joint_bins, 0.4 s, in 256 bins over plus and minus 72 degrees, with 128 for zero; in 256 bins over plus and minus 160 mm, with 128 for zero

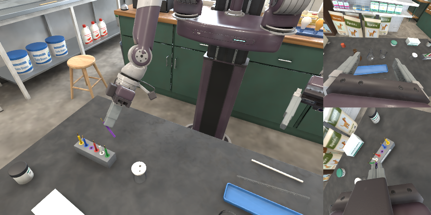R joints -3 44 39 67 53 -14 -6, 638 -202 124, 63 -17 -76, -61 -71 -35, 5. L joints 25 10 60 83 -51 -41 -159, 560 294 249, 85 -17 -49, -22 -98 -4, 94. Torso joints 839. Camera 941 133 542, -68 -34 -65, -46 89 1

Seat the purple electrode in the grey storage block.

133 134 135 113 99 121 125 1 128 128 128 128 128 128 128 255 128
